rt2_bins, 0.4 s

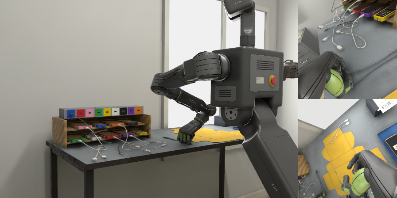R 472 -421 265, -4 91 -42, 55 -33 -77, 8, tips 17 31 107, 18 64 108, 7 43 74, -10 40 66, -22 39 59. L 359 46 -1, 25 -2 -97, -12 -99 -1, 0, tips 18 -36 106, 20 -49 108, 6 -45 66, -10 -42 59, -22 -41 53. Base. Camera -751 1048 303, 82 -57 -5, -57 -82 1

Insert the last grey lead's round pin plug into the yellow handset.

0 128 128 128 128 128 128 233 128 128 128 128 128 128 128 128 128 128 128 128 128 128 128 128 128 128 128 128 128 223 127 135 130 126 116 129 128 129 132 128 130 132 128 129 132 128 128 128
